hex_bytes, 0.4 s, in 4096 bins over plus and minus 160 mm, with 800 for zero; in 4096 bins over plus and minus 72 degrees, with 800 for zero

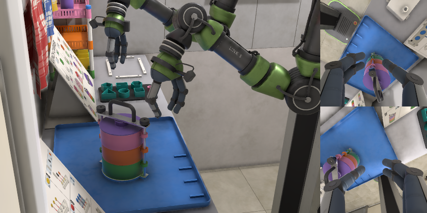R -131 474 1253, 0 100 0, 25 0 97, 36, tips 0 -27 145, 12 26 147, -12 26 147. L 25 496 968, 0 100 0, -75 0 -66, 36, tips 0 27 145, 12 -26 147, -12 -26 147. Base. Camera 761, 1 45 89, 100 -2 0

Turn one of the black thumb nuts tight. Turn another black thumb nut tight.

done
